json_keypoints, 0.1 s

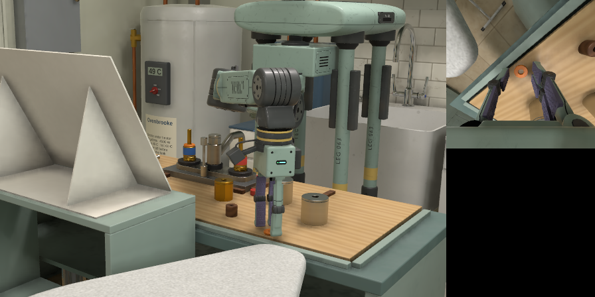R 809 336 36, 1 0 -100, -65 -76 -1, 44. Camera 1732 893 412, -79 -57 -22, -59 81 2
{"arm": {"points": [808.8, 335.6, 156.4, 830.1, 360.2, 36.6, 788.8, 311.7, 36.2]}}

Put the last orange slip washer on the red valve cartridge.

{"arm": {"points": [808.4, 335.7, 151.1, 829.6, 360.5, 31.3, 788.4, 312.0, 30.9]}}
